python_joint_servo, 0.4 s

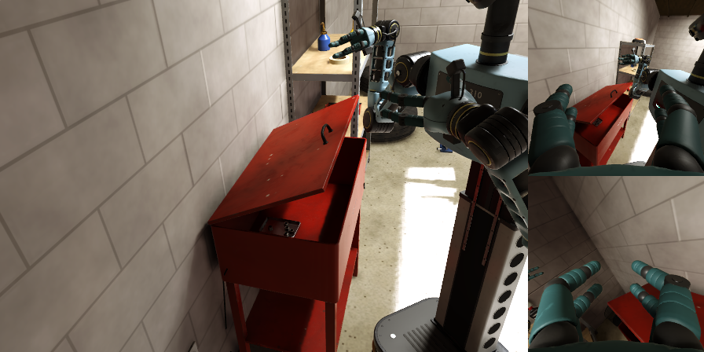R joints 1 30 106 140 -64 106 -70, 215 -423 1371, 97 23 -4, 19 -87 -45, 40, tips 19 -28 131, 19 28 130, -19 28 130, -19 -28 130. L joints 46 34 -2 109 -49 87 -116, 378 125 1414, -21 -98 -7, -97 20 9, 112, tips 19 66 131, 19 -66 131, -19 -66 131, -19 66 131. Torso joints 829. Camera 899 686 1707, -28 -80 -52, -92 38 -9
right.servo_j([0.019, 0.520, 1.856, 2.436, -1.123, 1.847, -1.215])
right.gripper.move(0.040)
right.move_thumb(0.019, -0.028, 0.131)
right.move_index(0.019, 0.028, 0.130)
right.move_middle(-0.019, 0.028, 0.130)
right.move_ring(-0.019, -0.028, 0.130)
left.servo_j([0.805, 0.601, -0.040, 1.894, -0.854, 1.526, -2.027])
left.gripper.move(0.112)
left.move_thumb(0.019, 0.066, 0.131)
left.move_index(0.019, -0.066, 0.131)
left.move_middle(-0.019, -0.066, 0.131)
left.move_ring(-0.019, 0.066, 0.131)
torso.move(0.829)

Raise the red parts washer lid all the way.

right.servo_j([-0.277, 0.112, 2.075, 2.436, -1.051, 1.794, -1.324])
right.gripper.move(0.045)
right.move_thumb(0.019, -0.031, 0.131)
right.move_index(0.019, 0.031, 0.131)
right.move_middle(-0.019, 0.031, 0.131)
right.move_ring(-0.019, -0.031, 0.131)
left.servo_j([0.804, 0.601, -0.041, 1.893, -0.855, 1.526, -2.029])
